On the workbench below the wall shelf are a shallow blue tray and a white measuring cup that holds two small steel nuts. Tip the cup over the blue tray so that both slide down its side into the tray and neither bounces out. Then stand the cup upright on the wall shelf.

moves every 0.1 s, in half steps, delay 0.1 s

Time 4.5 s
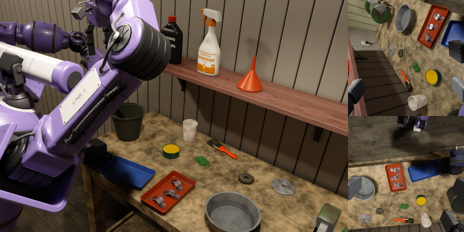C529 R455575464500600500448500586128e485544391 L449629543574554460434572477128e324580539

L575588547452460502500
L576588549454458504500
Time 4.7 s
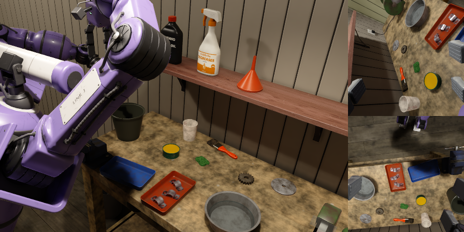C529 R455575464500600500448500586128e485544391 L457638548579547461439565455128e329584545

L578586550455456507500
L578586550455456511500
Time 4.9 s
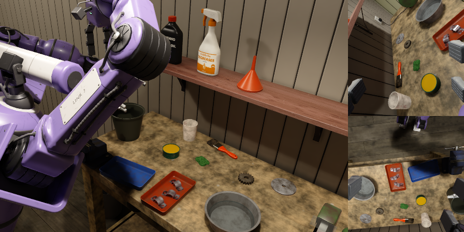C529 R455575464500600500448500586128e485544391 L466648553584542466447554435128e336589551

L579586550459454513500
L579586552463450514500
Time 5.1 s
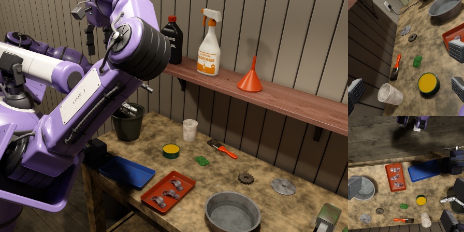C529 R455575464500600500448500586128e485544391 L475657558587541472456539419128e344596556

L578582554469446516500
L578578554473444516476
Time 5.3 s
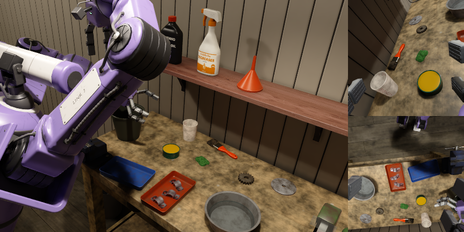C529 R455575464500600500448500586128e485544391 L483667563589543483470525408128e351602560

L579574552478442513500
L578574554483438513500e600530513
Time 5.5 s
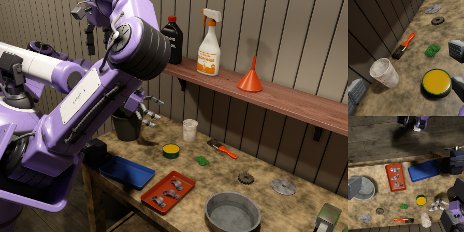C529 R455575464500600500448500586128e485544391 L492675568588547497489514402128e361606563

L572568552488440510500e600536507
L565562549493442508500e600548500
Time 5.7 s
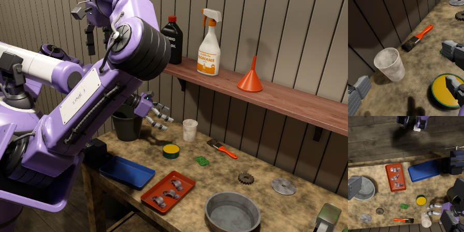C529 R455575464500600500448500586128e485544391 L501683574585551513511507401107e372609564

L556548544497448503500
L545542534499458502500
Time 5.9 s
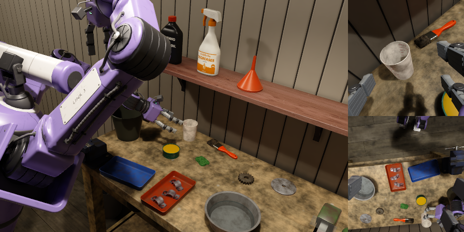C529 R455575464500600500448500586128e484544391 L508689578579554529531505405104e383614565

L536528528503468499500
L526520522503476499500
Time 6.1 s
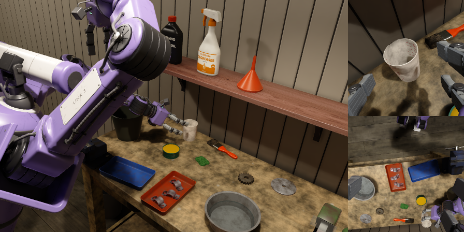C529 R455575464500600500448500586128e485544391 L513693581575554540544506410104e391619564

L512512515503486499500
L504504508
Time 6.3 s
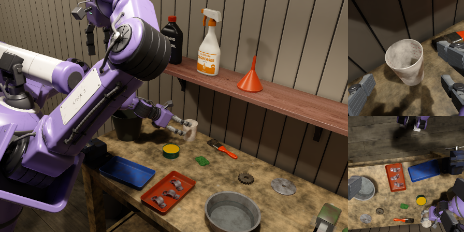C529 R455575464500600500448500586128e485544391 L515695583572553545549506413104e396623562

L499502504500498500500
hold
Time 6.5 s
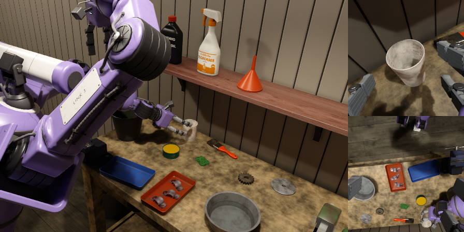C529 R455575464500600500448500586128e485544391 L516695584571553547551506414104e397624562

hold
L504506501
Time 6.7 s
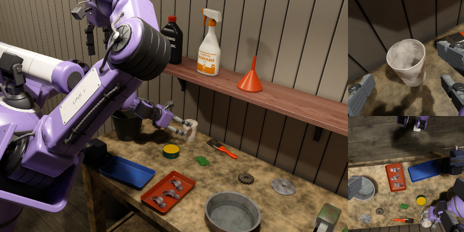C529 R455575464500600500448500586128e485544391 L516695584571553547552506415104e397624562

L511514506
L520524509500498500500
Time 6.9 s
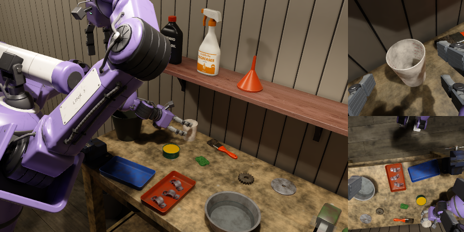C529 R455575464500600500448500586128e485544391 L516696584571553547552506415104e398624562

L527534514
L531538515500496500500
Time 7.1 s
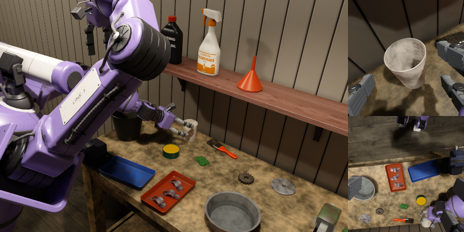C529 R455575464500600500448500586128e485544391 L519699585570553547552506415104e400626561

L530538517
L529532515500496500500
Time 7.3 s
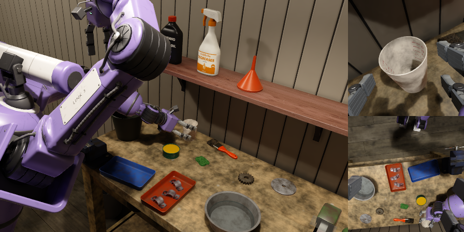C529 R455575464500600500448500586128e485544391 L522702587570553548553506416104e404630560

L524526515500498500462
L520518514
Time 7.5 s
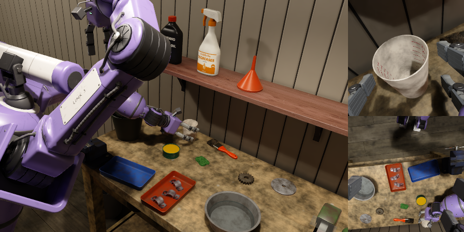C529 R455575464500600500448500586128e485544391 L525706589569553549554506416104e408633558

L517514513
L512506509
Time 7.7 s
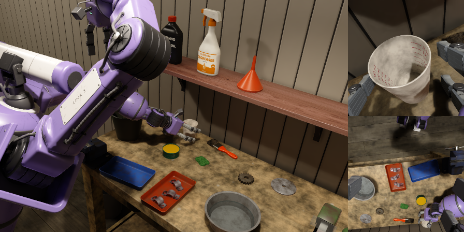C529 R455575464500600500448500586128e485544391 L527708590569553549555506416104e411635556

hold
hold
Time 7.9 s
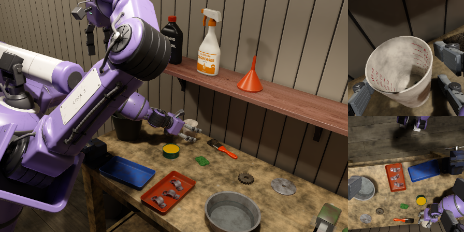C529 R455575464500600500448500586128e485544391 L529709591569553549554506416095e412636555

L499500502
hold
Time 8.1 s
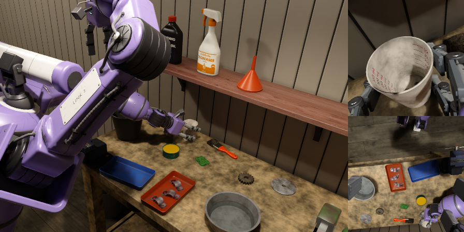C529 R455575464500600500448500586128e485544391 L529709591569553549555506416070e412636555

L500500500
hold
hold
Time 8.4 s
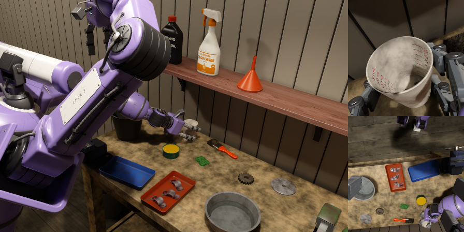C529 R455575464500600500448500586128e485544391 L529709591569553549555506416070e412636555

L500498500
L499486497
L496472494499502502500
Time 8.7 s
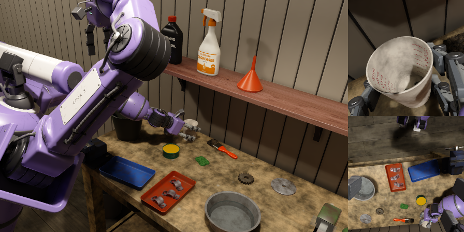C529 R455575464500600500448500586128e485544391 L529709591569553549555506416070e412636555

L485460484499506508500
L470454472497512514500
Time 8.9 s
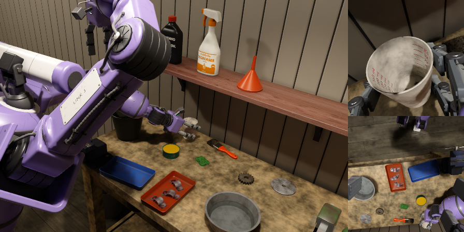C529 R455575464500600500448500586128e485544391 L528705590569554548553507416071e411633556

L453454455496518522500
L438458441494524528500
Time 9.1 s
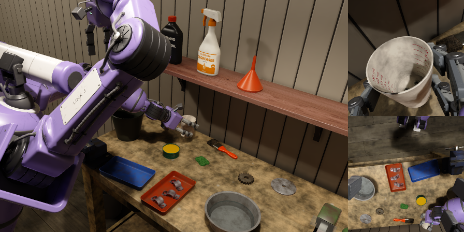C529 R455575464500600500448500586128e485544391 L524700587568558544548509413071e408626558

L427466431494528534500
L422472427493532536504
